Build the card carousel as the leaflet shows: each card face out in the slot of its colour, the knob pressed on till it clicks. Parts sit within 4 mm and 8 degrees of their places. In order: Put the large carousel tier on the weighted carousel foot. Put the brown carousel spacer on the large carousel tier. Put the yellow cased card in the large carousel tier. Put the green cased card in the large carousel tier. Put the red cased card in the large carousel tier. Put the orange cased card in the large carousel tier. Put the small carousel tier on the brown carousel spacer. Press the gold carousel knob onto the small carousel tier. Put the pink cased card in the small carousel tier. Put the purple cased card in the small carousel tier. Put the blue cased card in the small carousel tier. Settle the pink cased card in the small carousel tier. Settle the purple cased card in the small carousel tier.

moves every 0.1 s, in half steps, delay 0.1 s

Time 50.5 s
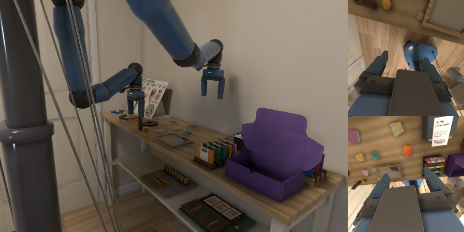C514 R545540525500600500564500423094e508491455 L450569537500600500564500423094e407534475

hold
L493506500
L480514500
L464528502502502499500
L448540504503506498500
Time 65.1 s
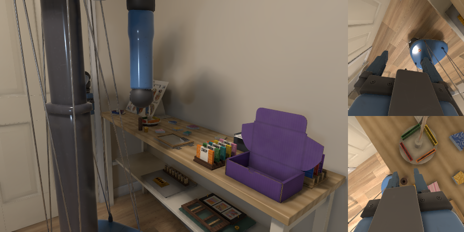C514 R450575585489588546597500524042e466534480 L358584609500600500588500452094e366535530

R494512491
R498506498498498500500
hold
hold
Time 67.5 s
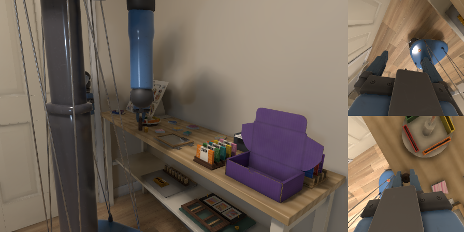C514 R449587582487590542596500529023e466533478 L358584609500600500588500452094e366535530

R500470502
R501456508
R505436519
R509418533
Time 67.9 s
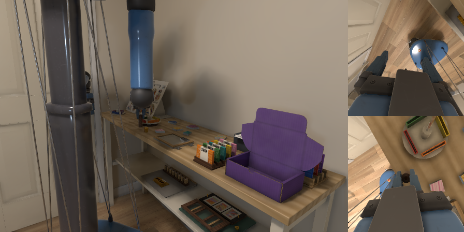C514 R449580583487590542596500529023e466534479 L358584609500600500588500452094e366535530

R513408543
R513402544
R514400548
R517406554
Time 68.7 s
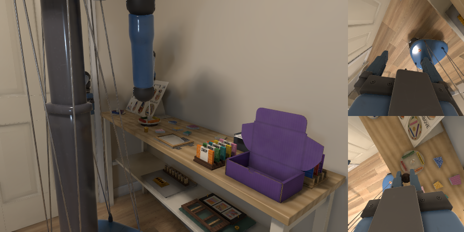C514 R456542605487590541596500529023e464532514 L358584609500600500588500452094e366535530

R513490543
R507500519
R503502504
R500500500
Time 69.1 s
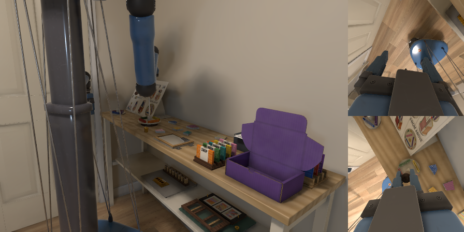C514 R459539616487590541596500529023e465529524 L358584610500600500588500452094e366535530

hold
hold
hold
hold
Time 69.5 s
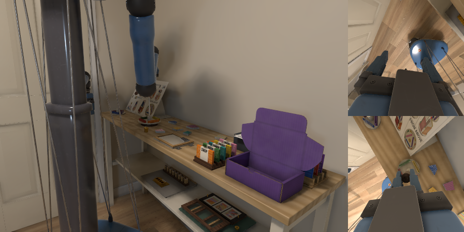C514 R459539616487590542596500529023e465529524 L358584609500600500588500452094e366535530

R500506500
R500512500502500500500
R500516500
R498520498
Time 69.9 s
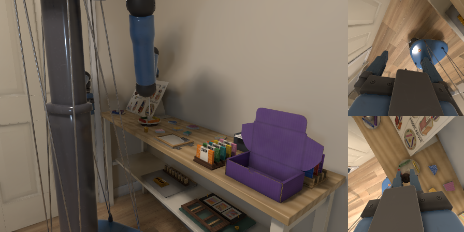C514 R459540616487590542596500529023e465529523 L358584609500600500588500452094e366535530

R498536500
R500554500
R502566500
R500570500
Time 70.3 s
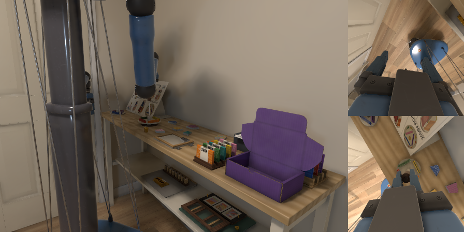C514 R459549616487590542596500529023e465531519 L358584609500600500588500452094e366535530

R500570498
R500570498
R500560500
R500546500
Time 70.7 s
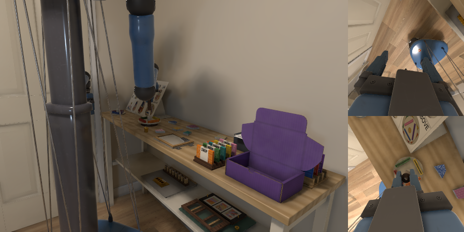C514 R459565616487590542596500529023e465532514 L358584609500600500588500452094e366535530

R500532498
R500518498
R500506500
hold
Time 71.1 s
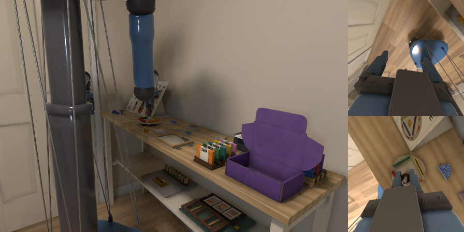C514 R459572616487590542596500529023e465533512 L358584610500600500588500452094e366535530

hold
R500500500500500500511
hold
hold
hold
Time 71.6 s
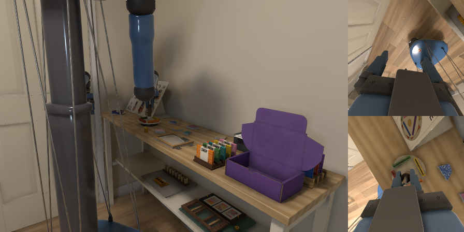C514 R459573616487590542596500529031e465533512 L358584609500600500588500452094e366535530

R500496500
R502486498
R501476494
R502464489
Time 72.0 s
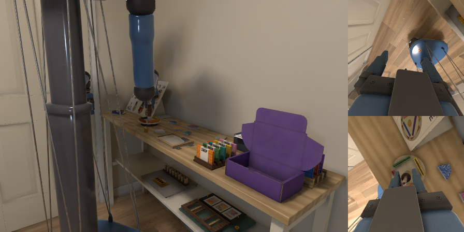C514 R459571616487590542596500529034e465533512 L358584609500600500588500452094e366535530

R504458487
R507470481498504500500
R513490468498508500500
R529502443496518501500
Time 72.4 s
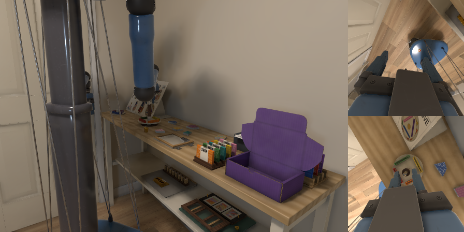C514 R460564613488590542596500528034e465533511 L358584609500600500588500452094e366535530

R546506420496528501500
R560506409494536501500
R568506406494540501500
R575506409494542501500
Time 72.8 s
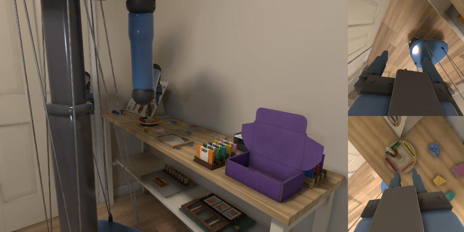C514 R469565597495591541600501509034e465535497 L358584610500600500588500452094e366535530

R581508412494542501500
R584508416494542501500
R586508417492544501500
R588506417492546501500
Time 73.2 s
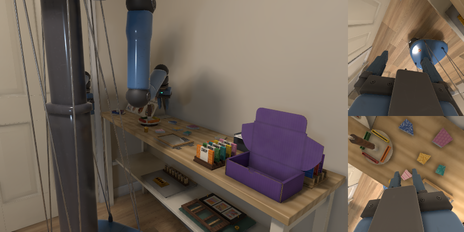C514 R487566577507593537597502477034e461534482 L358584609500600500588500452094e366535530

R588506419494546501500
R591504421494546501500
R593504422494546499500
R593504424494546499500
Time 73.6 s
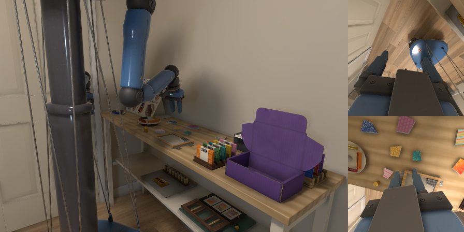C514 R506567559516595528583502445034e454533478 L358584609500600500588500452094e366535530

R593506422494546501500
R593504424496546501500
R593504424496546501500
R593504424496546501500
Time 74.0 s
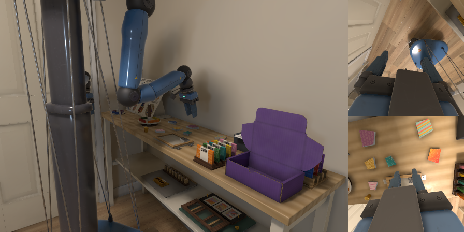C514 R526568542524595518559501419034e452533483 L358584609500600500588500452094e366535530

R595502424496546501500
R595502424496546501500
R593502424496546503500
R593502424498544502500
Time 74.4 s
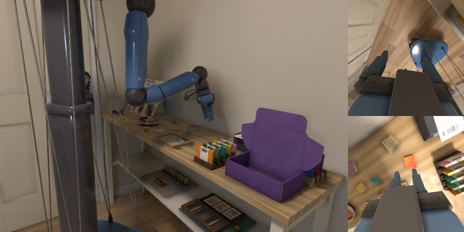C514 R546569525527596507528500404034e460535491 L358584609500600500588500452094e366535530

R593502422498544500500
R591502423498546500500
R591500423498546500500
R591500423498544500500
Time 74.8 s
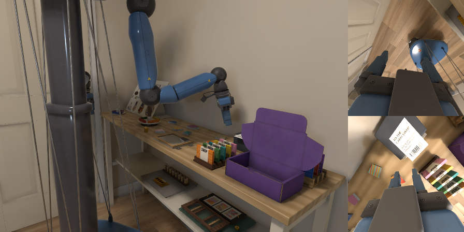C514 R566570508525597498494499400034e475534495 L358584609500600500588500452094e366535530

R591500421500544500500
R591500421500546500500
R586500419500544502500
R584500420500544500500
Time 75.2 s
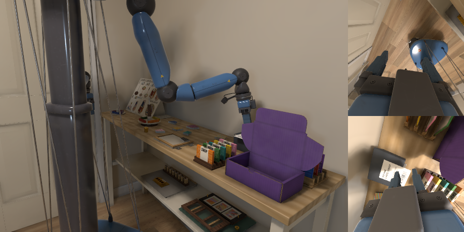C514 R586570490522597489460499408034e494530494 L358584609500600500588500452094e366535530

R584500418502544500500
R582500416502542500500
R576500417502540500500
R564502429502534500500
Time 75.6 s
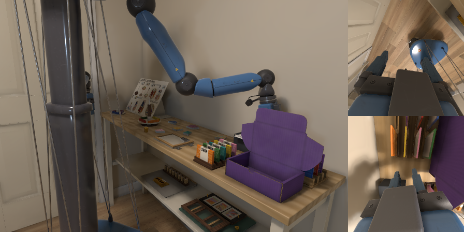C514 R604571472516597484433499426034e515519488 L358584609500600500588500452094e366535530

R548502446500526500500
R529502467500516498500
R514500484500508498500
R505500495
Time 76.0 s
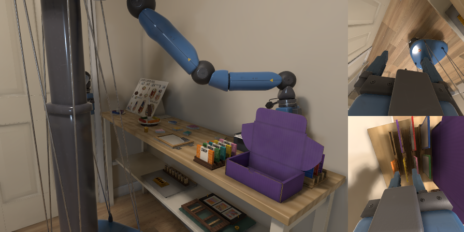C514 R614572460513598482419500442034e528508483 L358584609500600500588500452094e366535530

hold
hold
hold
R500500500500500500482
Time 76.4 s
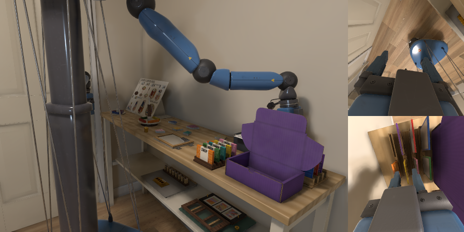C514 R615572459513597482418500443034e529507482 L358584609500600500588500452094e366535530

hold
hold
hold
hold
hold
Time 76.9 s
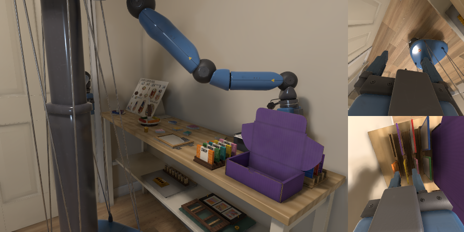C514 R615572459513597482418500443031e529507482 L358584609500600500588500452094e366535530

hold
hold
hold
R502506498
R501514496
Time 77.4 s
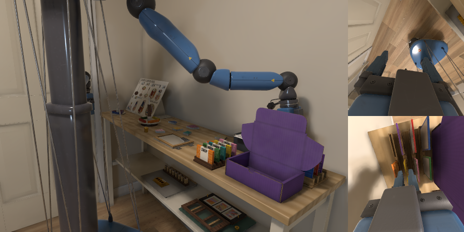C514 R615572459513597482418500443016e529507482 L358584609500600500588500452094e366535530

R501520496
R500522498
R500520500
R500518500
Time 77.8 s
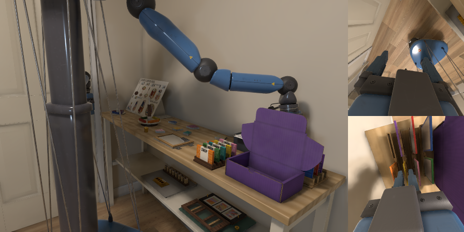C514 R615577458513597482418500443016e530506482 L358584609500600500588500452094e366535530

R500510500
hold
hold
R500500500500500500484
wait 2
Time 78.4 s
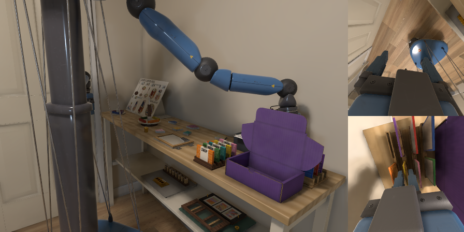C514 R615579458513597482418500443016e530505482 L358584609500600500588500452094e366535530

hold
hold
hold
R500496500
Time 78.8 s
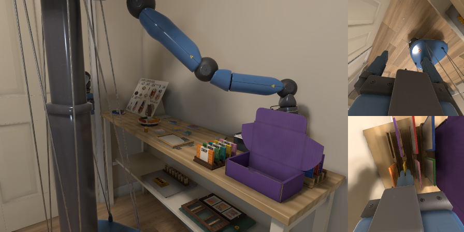C514 R615579458513597482418500443003e530505482 L358584609500600500588500452094e366535530

R500488500
R498478500
R498464500
R497454505500498500500
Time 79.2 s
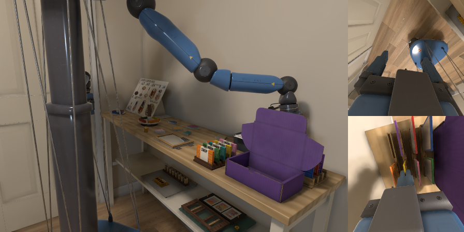C514 R615575458513597482418500442003e530506482 L358584609500600500588500452094e366535530

R485452521500490500500
R470456539500480500500
R453456560502468500500
R441454576502458500500
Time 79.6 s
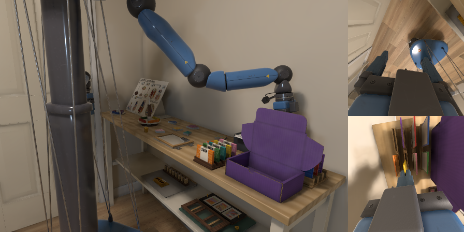C514 R611565465515597483425500434003e524512484 L358584609500600500588500452094e366535530

R435458585500454500500
R429464588500452500500
R427472591500450500500
R429476590500448500500
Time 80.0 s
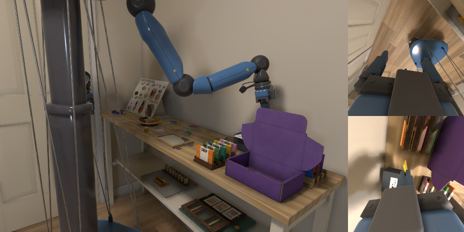C514 R596556483521597490453501412003e509523491 L358584610500600500588500452094e366535530

R429480590500448500500
R425484591500450500500
R424488593500448500500
R426492593500448500500
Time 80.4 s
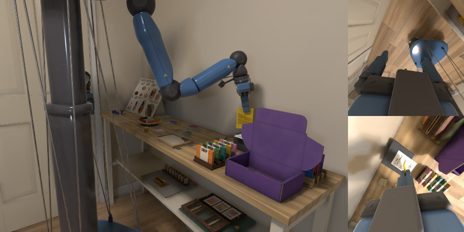C514 R579552503524597498490501401003e495529496 L358584609500600500588500452094e366535530

R424496593500448502500
R423498591500448502500
R421502592500448500500
R421504592500448500500
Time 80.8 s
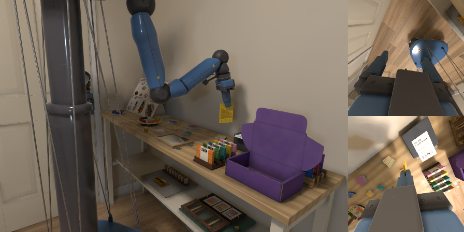C514 R563551523523597507529500404003e484532498 L358584609500600500588500452094e366535530

R421506592500448500500
R421508592500448500500
R421510590500450500500
R421510590500450502500
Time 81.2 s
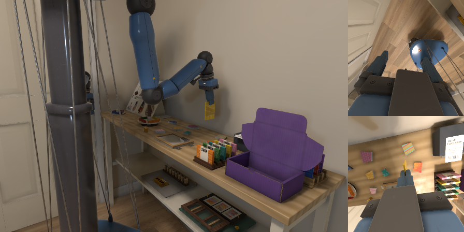C514 R545552543520597514563499423003e475534499 L358584609500600500588500452094e366535530

R421512590500450502500
R419514590500450500500
R419516590500450500500
R419516588500450502500
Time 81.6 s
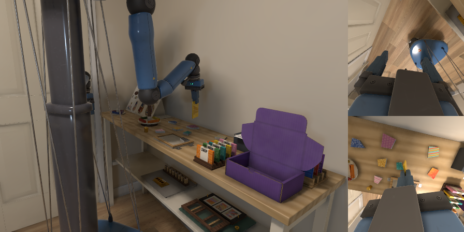C514 R527554563513597520587498452003e471534499 L358584609500600500588500452094e366535530

R419516588500450502500
R419518588500452502500
R417518588500452502500
R417518588500452502500
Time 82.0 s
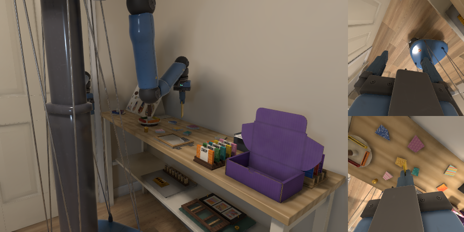C514 R510558582504597522599499486003e471534504 L358584609500600500588500452094e366535530

R419518588500454500500
R419518586500454500500
R416518584502454502500
R416518584500456502500
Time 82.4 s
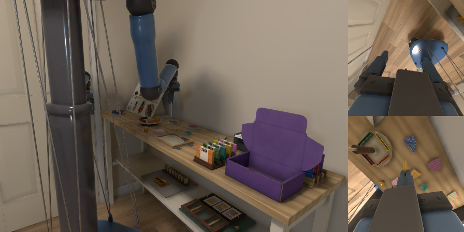C514 R492562600497598522598499522003e472532514 L358584609500600500588500452094e366535530

R420516584500458502500
R423516579500460502500
R435514565500466502500
R451510548502476500500
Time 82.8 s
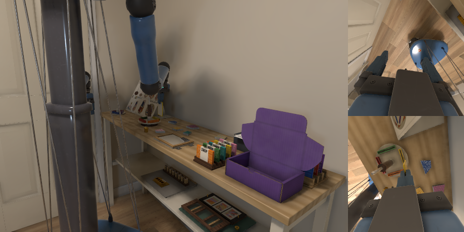C514 R475566618489598519586500551003e470527528 L358584610500600500588500452094e366535530

R472508529502486500500
R488508512
hold
hold
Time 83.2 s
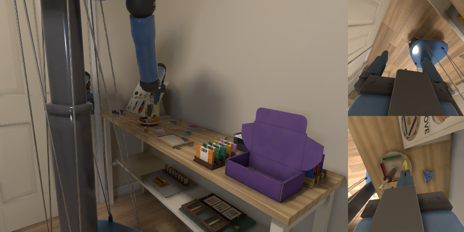C514 R469568623487597518581500558003e469525534 L358584610500600500588500452094e366535530

hold
hold
R500508500
R500514498500498500500
R500518498
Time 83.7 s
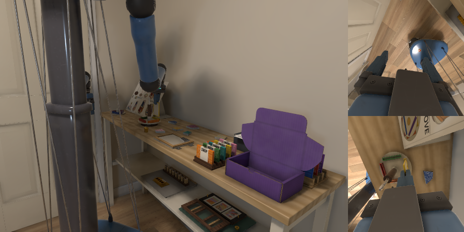C514 R469569623487597518581500558003e469525534 L358584610500600500588500452094e366535530

R500518500
R500516500
R500514500
R500508500
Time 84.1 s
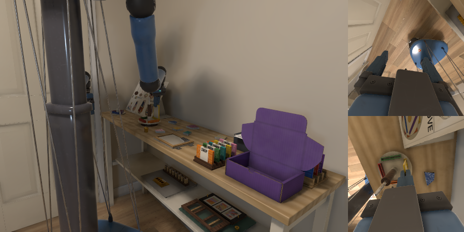C514 R469573623487597518581500559003e469525533 L358584609500600500588500452094e366535530

hold
hold
R500500500500500500510
R500500500500500500506
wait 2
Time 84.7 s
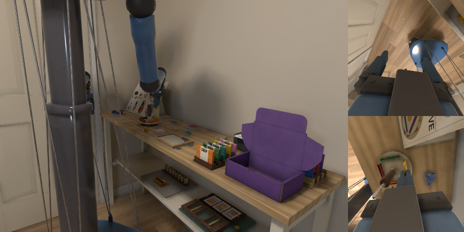C514 R469574623487597518581500559003e469525533 L358584609500600500588500452094e366535530

hold
hold
R500498500
R500492500
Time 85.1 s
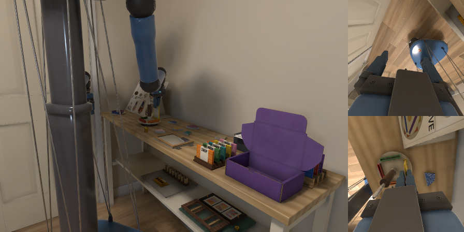C514 R469574623487597518581500559008e469525533 L358584609500600500588500452094e366535530

R500482500
R500470500
R502462498
R510474488
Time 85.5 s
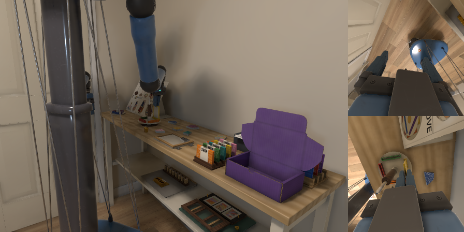C514 R469570623487597518581499559008e469525534 L358584609500600500588500452094e366535530

R522490474498500500500
R541500451
R559504428498500498500
R574506415497500496500
